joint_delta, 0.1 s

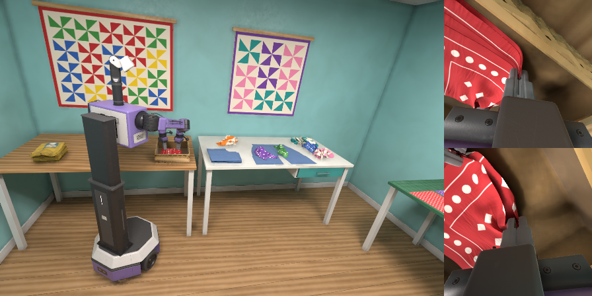R joints 77 19 74 60 73 72 104, 597 -100 41, 3 12 -99, 99 12 5, 5. L joints 84 11 64 74 73 64 16, 529 3 42, 7 -10 -99, 51 86 -6, 4. Torso joints 834. Base. Camera -977 -1148 881, 86 33 -39, 39 -91 9

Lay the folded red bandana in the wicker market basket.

R497490500487496495511502 L497495501484506506492502 B500500500
